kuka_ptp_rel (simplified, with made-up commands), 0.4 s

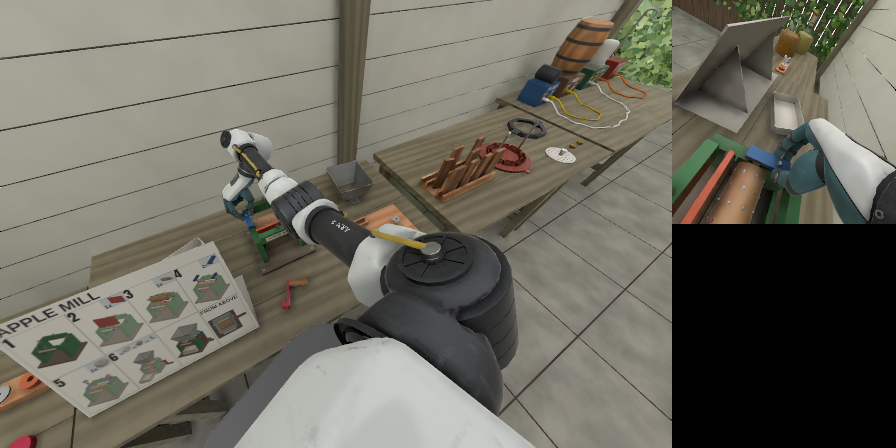R joints 58 14 39 46 -96 -68, 589 -253 917, -18 7 -98, 40 92 -1, 13, tips 15 31 125, 24 58 126, 6 59 125, -10 43 56, -22 41 51. Torso joints 399. Base. Head -50 51. Camera 47 -62 1495, 39 -48 -79, -77 -64 1

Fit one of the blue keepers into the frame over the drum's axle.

PTP_REL {A1 1.26, A2 -0.23, A3 -3.89, A4 -0.54, A5 1.87, A6 -1.89}
GRIP(0.1)
